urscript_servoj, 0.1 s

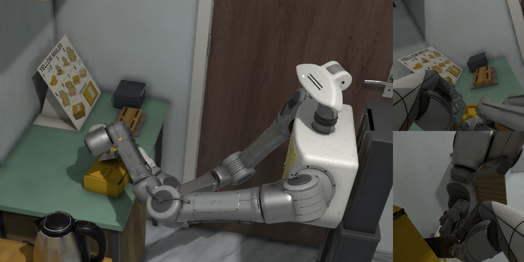R joints 28 10 -42 81 -80 -79 75, 698 -143 105, 70 -62 -35, 42 -3 91, 0, tips 17 44 134, 26 57 136, 6 57 135, -11 46 60. L joints 68 12 -46 63 80 -50 -14, 753 -165 107, -4 -37 -93, -45 84 -31, 22, tips 15 -32 134, 25 -70 135, 7 -70 135, -11 -44 71. Torso joints 616. Base. Camera 273 1370 1347, 9 -81 -58, -98 -16 8
servoj([0.4836, 0.1717, -0.7387, 1.4133, -1.3897, -1.3795, 1.3097]) # right
rq_move(255) # right
set_thumb([0.017, 0.044, 0.134]) # right
set_index([0.026, 0.057, 0.136]) # right
set_middle([0.006, 0.057, 0.135]) # right
set_ring([-0.011, 0.046, 0.060]) # right
servoj([1.1919, 0.2116, -0.8009, 1.0962, 1.3977, -0.8709, -0.2385]) # left
rq_move(201) # left
set_thumb([0.015, -0.032, 0.134]) # left
set_index([0.025, -0.070, 0.135]) # left
set_middle([0.007, -0.070, 0.135]) # left
set_ring([-0.011, -0.044, 0.071]) # left
set_torso([0.616])
set_base([0.000, 0.000, 0.0000])

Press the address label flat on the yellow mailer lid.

servoj([0.4775, 0.1714, -0.7419, 1.4135, -1.3938, -1.3819, 1.3148]) # right
set_thumb([0.014, 0.050, 0.131]) # right
set_index([0.025, 0.053, 0.134]) # right
set_middle([0.007, 0.054, 0.133]) # right
servoj([1.1667, 0.2073, -0.8073, 1.1033, 1.3847, -0.8548, -0.2455]) # left
set_index([0.026, -0.070, 0.136]) # left
set_middle([0.007, -0.070, 0.136]) # left
set_ring([-0.011, -0.044, 0.072]) # left
